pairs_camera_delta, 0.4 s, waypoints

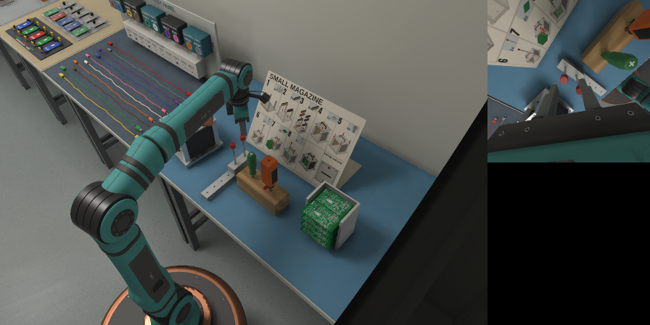R -3 -120 1329, 9 65 76, 10 75 -66, 39. Base. Camera 1142, -8 -65 -76

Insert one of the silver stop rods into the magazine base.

position x=-1 y=+26 z=+50 rotation rx=-0.1 ry=-1.9 rz=-2.1 | base forward=+0 left=+0 turn_left=+0.0
